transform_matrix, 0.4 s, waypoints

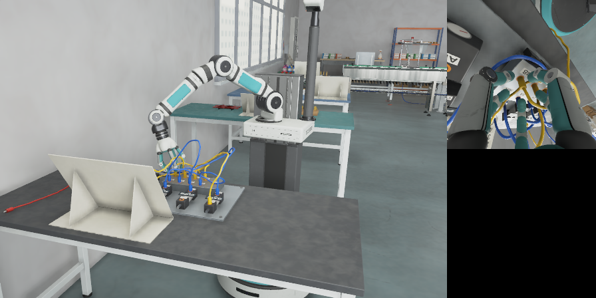R 581 -283 903, 3 37 -93, 8 92 38, 51, tips 0 -33 148, 29 -10 146, 21 29 147, -18 26 147, -30 -10 147. Base. Camera 1980 644 1499, -86 -41 -29, -43 90 1
matrix: -0.996 0.079 0.031 0.581 0.085 0.923 0.374 -0.283 0.001 0.376 -0.927 0.903; gripper: 0.051; thumb: 0.000 -0.033 0.148; index: 0.029 -0.010 0.146; middle: 0.021 0.029 0.147; ring: -0.018 0.026 0.147; little: -0.030 -0.010 0.147
base: 0.000 0.000 0.000

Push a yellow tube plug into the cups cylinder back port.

matrix: -0.996 0.079 0.030 0.576 0.084 0.925 0.372 -0.332 0.002 0.373 -0.928 0.919; gripper: 0.045; thumb: 0.000 -0.031 0.146; index: 0.030 -0.010 0.146; middle: 0.018 0.025 0.146; ring: -0.018 0.025 0.147
